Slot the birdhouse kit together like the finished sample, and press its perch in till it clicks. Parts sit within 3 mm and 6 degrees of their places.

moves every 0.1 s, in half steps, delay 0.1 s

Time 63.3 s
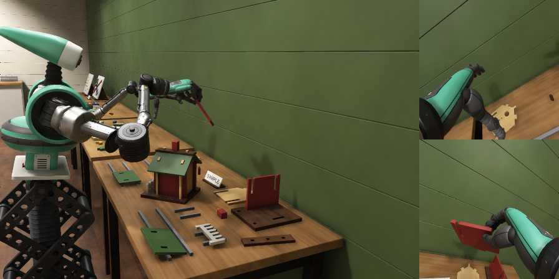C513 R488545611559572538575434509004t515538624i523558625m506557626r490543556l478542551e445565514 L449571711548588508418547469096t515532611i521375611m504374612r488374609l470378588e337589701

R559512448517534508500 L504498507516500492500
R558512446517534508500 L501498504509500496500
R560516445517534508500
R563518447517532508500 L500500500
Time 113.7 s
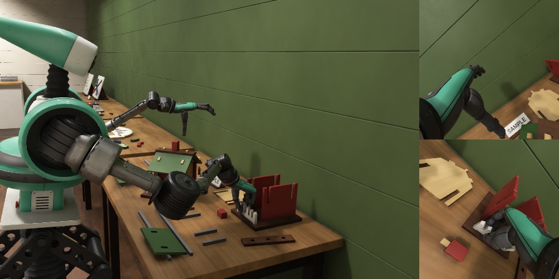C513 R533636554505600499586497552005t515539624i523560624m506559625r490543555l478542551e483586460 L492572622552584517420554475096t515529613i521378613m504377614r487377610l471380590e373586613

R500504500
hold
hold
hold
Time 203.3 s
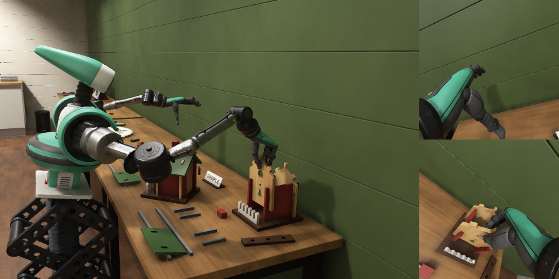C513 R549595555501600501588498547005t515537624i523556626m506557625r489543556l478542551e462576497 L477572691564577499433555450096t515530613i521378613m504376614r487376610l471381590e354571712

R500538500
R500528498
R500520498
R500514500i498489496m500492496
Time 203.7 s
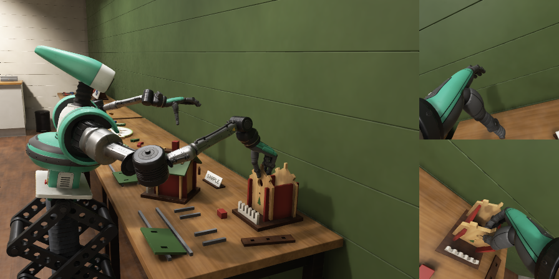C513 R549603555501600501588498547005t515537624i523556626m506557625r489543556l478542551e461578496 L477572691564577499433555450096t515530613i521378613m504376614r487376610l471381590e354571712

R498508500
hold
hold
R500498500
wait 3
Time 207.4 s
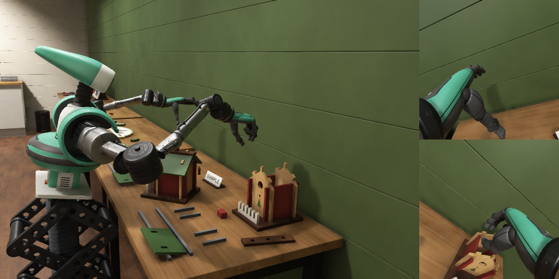C513 R535575575532593520579462549024t515527625i524567626m507566625r490540566l479539559e457574490 L477572690564577499433555450096t515530613i521378613m504376614r487376610l471381590e354572712

R467484540514496476500
R476488529510498483500
R486494518506498490500
R494498508
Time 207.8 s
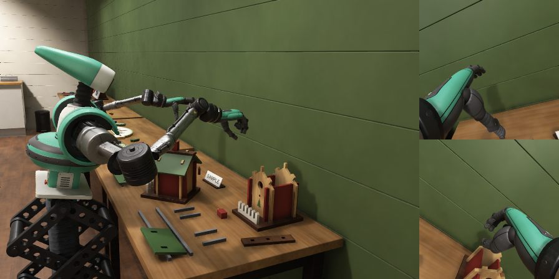C513 R529572583545584529570446546025t515527625i524567626m507567625r490540566l479539559e453574486 L477572690564577499433555450096t515530613i521378613m504376614r487376610l471381590e354572712

hold
hold
B497500500
B488500500
B476500500
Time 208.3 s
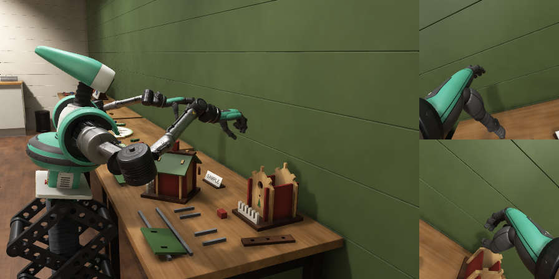C513 R529572583546584530570446546025t515527625i524567626m507567625r490540566l479539559e453574486 L477572690564577499433555450096t515530613i521378613m504376614r487376610l471381590e354572712

B463499500
B453499500
B445499500
B439499500
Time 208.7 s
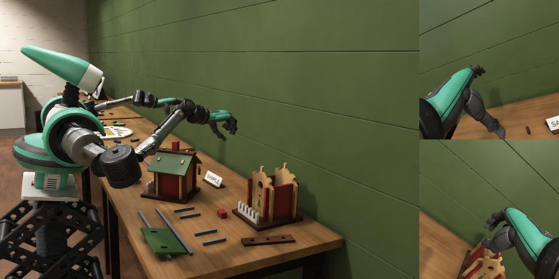C513 R516572577545584530570446547025t515527625i524567626m507567625r490540566l479539559e440574479 L464573684564577499433555450096t515530613i521378613m504376614r487376610l471381590e341572706

B436498500
B437498500
B440499500
B445499500
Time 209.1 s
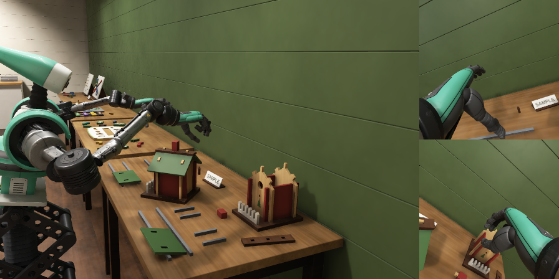C513 R491572564546584530570445546025t515527625i524567626m507567625r490540566l479539559e416574467 L440572671564577499433555450096t515530613i521378613m504376614r487376610l471381590e317572693

B452499500
B462499500
B474500500
B487500500
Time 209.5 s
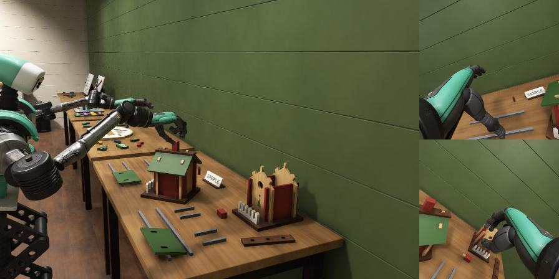C513 R472571555546584530570445546025t515527625i524567626m507566625r490540566l479539559e397574458 L420572662564577500434556450096t515530613i521378613m504376614r487376610l471381590e298572684

hold
hold
hold
hold
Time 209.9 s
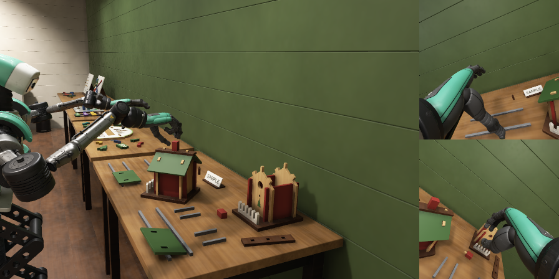C513 R470572554546584530570446546025t515527625i524567626m507567625r490540566l479539559e394574456 L418573661564577499433555450096t515530613i521378613m504376614r487376610l471381590e295572682

hold
hold
hold
hold
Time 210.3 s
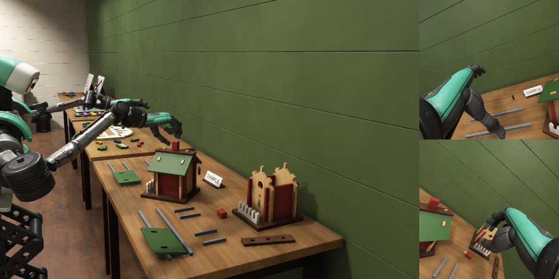C513 R469572553546584530570445546025t515527625i524567626m507567625r490540566l479539559e394574456 L418572660564577499433555450096t515530613i521378613m504376614r487376610l471381590e295572682

hold
L498502499i500499500m500501501l501501501
L494518493500500506500t500494503i500505504m500507505r500506504l501505505
L491540490502502514500t500489507i500511508m500511508r500511508
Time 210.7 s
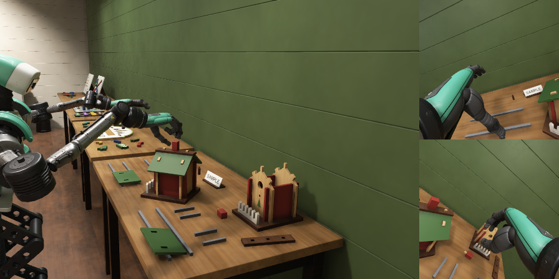C513 R470572553546584530570446546025t515527625i524567626m507567625r490540566l479539559e394574456 L418573660564577499433555450096t515530613i521377613m504376614r487376610l471381590e295572682

L490560484502504524500t500494504i500501500m500501500r500506505l500504504
L487574481502504531500t501494502i500502500m500501499r500504503l500504503
L484580477503504534500t500503498i500504503m500504502r500502501l500504503
L484582477503502534500t500501499i500503502m500504503r500503502
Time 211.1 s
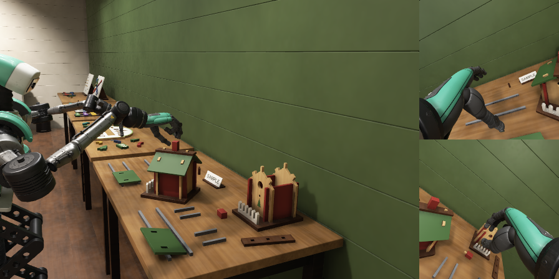C513 R470572554546584530570446546025t515527625i524567626m507567625r490540566l479539559e394574456 L415585657551586499424544452096t515521618i521382616m504382618r487384617l472387596e296573682

L484584477503502534500t500500501i500503503m500504503l500502501
L484588479503504536500t500497502i500503501l500501501e530508496
L486592479503504534500t500497502i499500500m499500500e532510496
L486592479502504532500t500493502i500504501m500502501e530514496
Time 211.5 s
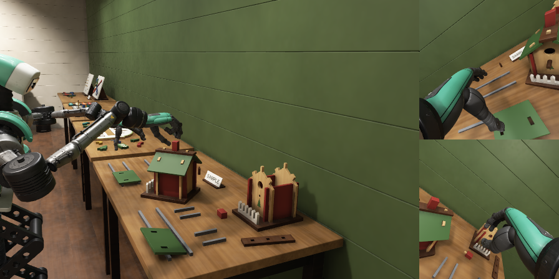C513 R470572553546584530570446546025t515527625i524567626m507567625r490540566l479539559e394574456 L411604652527596500414523454096t515521618i521386620m504387621r487387618l472390598e301576682

L485592481504504530500t500498501i500501501m500501501
L487584483502502524500t500494502i500502501
L491568488502502514500t500489503i500504501m500503500
L494546493t500502500i500499500m499500500
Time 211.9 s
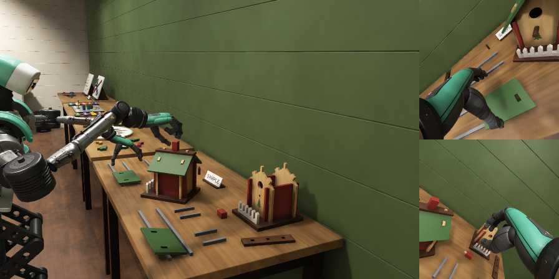C513 R470572554546584530570446546025t515527625i524567626m507567625r490540566l479539559e394574456 L407624648505600501410505457096t515516620i521389621m504388622r487387619l472390598e308580681

L497522497500500502500i500498500m500499500
hold
hold
Lt500501499
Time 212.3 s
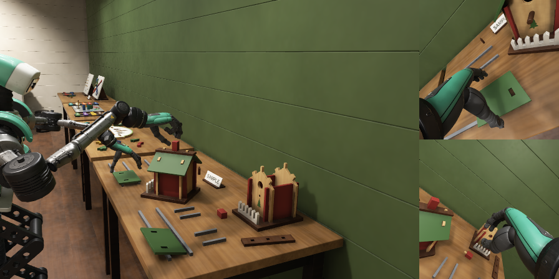C513 R470572553546584530570446546025t515527625i524567626m507567625r490540566l479539559e394574456 L406630647502600501410503457096t515518620i521388621m504388622r487387619l472390598e309582680

hold
hold
L500500500
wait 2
L500518500500500498500
L500536502501500498500
L500538502501498498500
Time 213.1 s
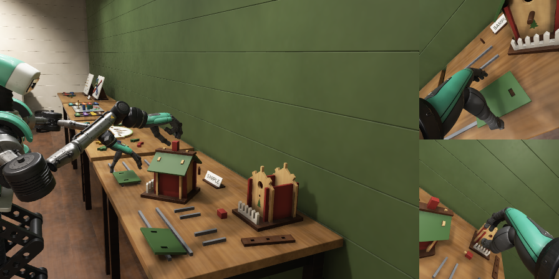C513 R470572553546584530570446546025t515527625i524567626m507567625r490540566l479539559e394574456 L406632647503600502410503457096t515518620i521388621m504388622r487387619l472390598e308582680

L500532502
L500528500
L500524500
L500514500
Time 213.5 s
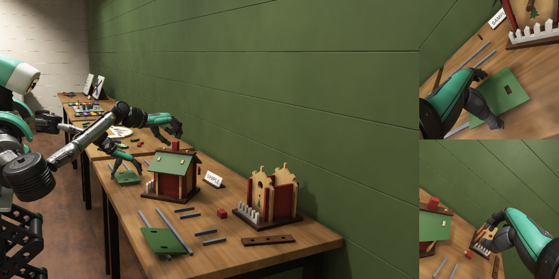C513 R470572554546584530570446546025t515527625i524567626m507567625r490540566l479539559e394574456 L407639648504600502410504456096t515518620i521388621m504388622r487387619l472390598e308585679

L500504500
hold
hold
Lt500495503i500507503m500505503r500506503l500504503
hold
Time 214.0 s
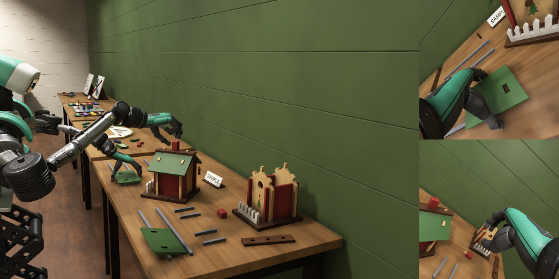C513 R470572553546584530570446546025t515527625i524567626m507567625r490540566l479539559e394574456 L407641648504600502410504456096t515518620i521388621m504388622r487387619l472390598e308586679

Lt500494503i500506503m500506503l500505503
Lt500493503i500503502m500506501r500505501l500506503
Lt500494502i500498499m500506500r500505500l500504502
Lt500499500r500505500l500501501
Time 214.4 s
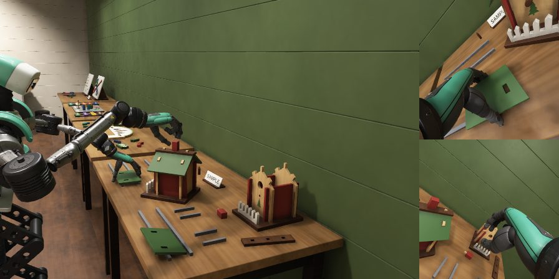C513 R470572553546584530570446546025t515527625i524567626m507567625r490540566l479539559e394574456 L407641648504600502410504456096t515512623i521394624m504395625r488395622l472397603e308586679

Lm500505500r500502500l500499500
Lt500496501i500502501m500501500l500503502
Lt500489503i500505502
Lt500485504i500507502m500501500
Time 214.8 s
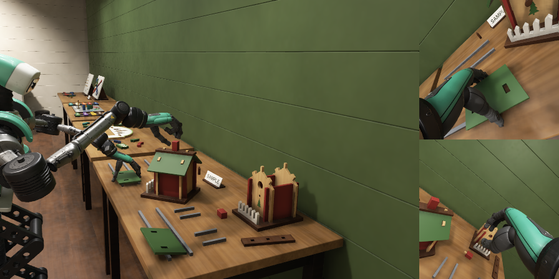C513 R470572553546584530570446546025t515527625i524567626m507567625r490540566l479539559e394574456 L407641648504600502410504456096t515514622i521393623m504397625r487397621l472399604e308586679

Lm500503501
Lt499487504i500505502r500503501
hold
hold
Lt500489503i500507502m500504500
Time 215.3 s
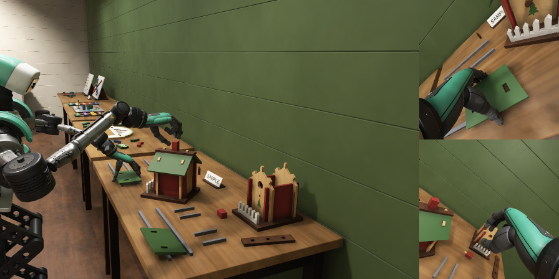C513 R470572553546584530570446546025t515527625i524567626m507567625r490540566l479539559e394574456 L406641648503600502410504456096t515511623i521393624m504396625r487396621l472401605e308586679

L500500500
L500498500
L500496500
L500494500
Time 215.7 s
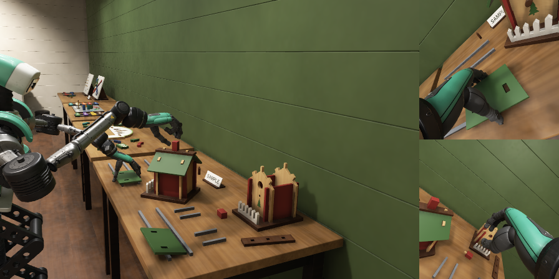C513 R470572553546584530570446546025t515527625i524567626m507567625r490540566l479539559e394574456 L407641648504600502410504456096t515511623i521394624m504397625r487396622l472401605e308586679

L500490500
L500482500
L500472500
L499454502e499478504
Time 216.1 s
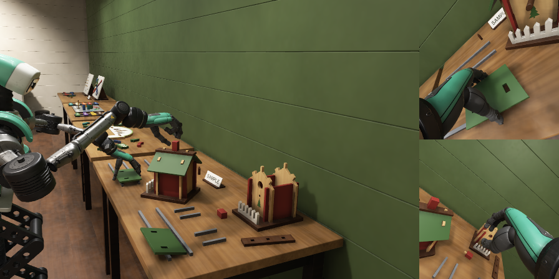C513 R470572554546584530570446546025t515527625i524567626m507567625r490540566l479539559e394574456 L407638648504600502410504456096t515511623i521394624m504397625r487396622l472401605e308585679

L500436506e498470507
L501418512
L501406518t498489503i500504502
L502398522
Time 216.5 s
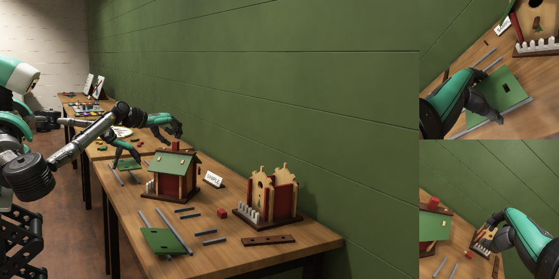C513 R470572554546584530570446546025t515527625i524567626m507567625r490540566l479539559e394574456 L407624650504600502410504456096t515511623i521394624m504397625r487396622l472401605e308580680

L502396522
L502398524
L503398526e506462500
L501398529
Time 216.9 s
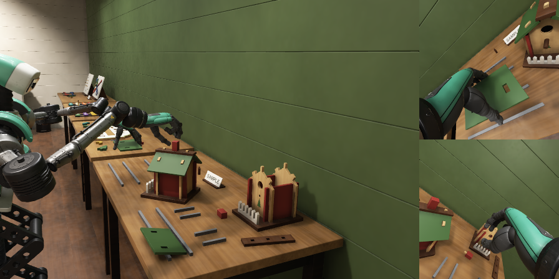C513 R470572554546584530570446546025t515527625i524567626m507567625r490540566l479539559e394574456 L407602655504600502410504456096t515511623i521393624m504397625r487396622l472401605e308574681

L501398527499502502500
L503404526
L503410526
L501430520
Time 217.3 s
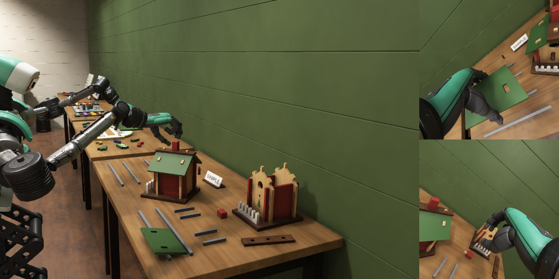C513 R470572554546584530570446546025t515527625i524567626m507567625r490540566l479539559e394574456 L408580661503600501410503457096t515511623i521393624m504397625r487396621l472401605e311566681

L502452514
L500476506
hold
hold
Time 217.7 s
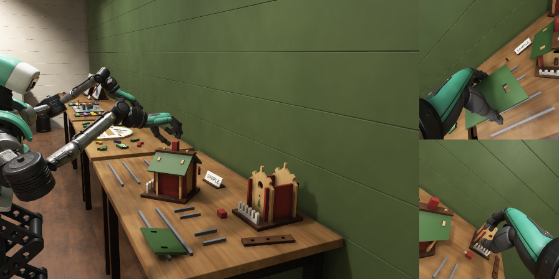C513 R470572554546584530570446546025t515527625i524567626m507567625r490540566l479539559e394574456 L408572663502600501410503457096t515511623i521393624m504397625r487396621l472401605e313563680

L500500500
B500499499
Lt500490503i499506502m501504501r501503501 B505493490
B513480475
B521467459
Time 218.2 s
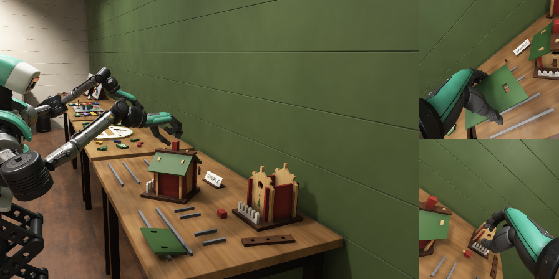C513 R470571550547584529570445545025t515527625i524567626m507567625r490540566l479539559e394574455 L411572661503600501409503459096t515511623i521393624m504397625r487396622l472401605e316563679

B526458447
Lr500501500 B528454442
B526456444
B522463454
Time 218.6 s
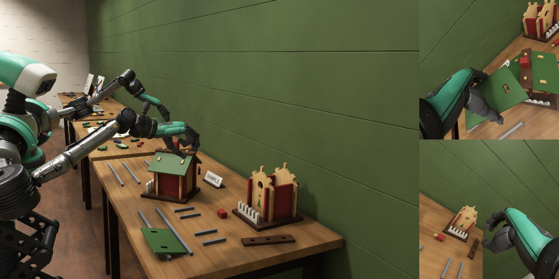C513 R488573510550584521577446533025t515527625i524567626m507567625r490540566l479539559e395574432 L446572629502600501404502474096t515511623i521393624m504397626r488396622l472401605e350563665

B515475468
Lr501503501 B507489485
B505495491
B511491484
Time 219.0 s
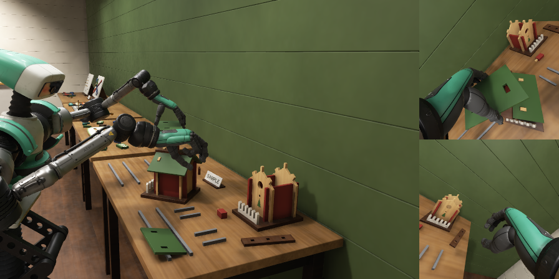C513 R492573489551584518580446527025t515527625i524567626m507567625r490540566l479539559e393574415 L461572611502600501402502482096t515511623i521393624m504397626r488396622l472401605e373563653

B520483471
Lm500503500r500501500 B527475461
B532470454
B533468452
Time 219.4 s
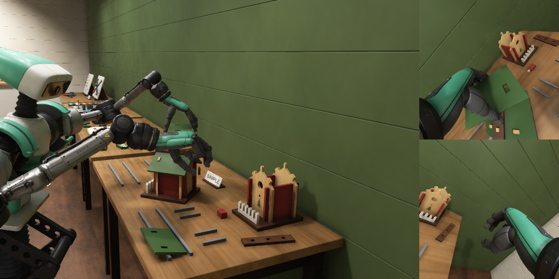C513 R497572469553584512582446519025t515527625i524567626m507567625r490540566l479539559e392574406 L477572594503600500400503491096t515511623i521394624m504397626r488396622l472401605e390563644

B532470453
B528474458
B522480467
B514487478
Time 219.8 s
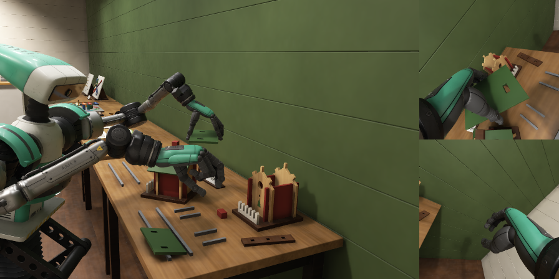C513 R503572437554584505584446508025t515527625i524567626m507567625r490540566l479539559e390574388 L500572563503600500400503504096t515511623i521393624m504397626r488396622l472401605e421563624

B506494490
B505497493
B511495487
B519491477
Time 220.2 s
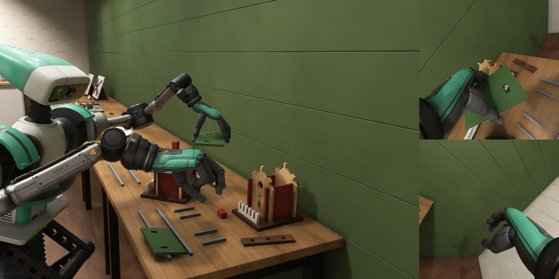C513 R502571429555584503584445505025t515527625i524567626m507567625r490540566l479539559e389574383 L504571555503600500400503508096t515511623i521393624m504397626r488396622l472401605e430563617

B526486469
B532483463
B534481459
B534482458
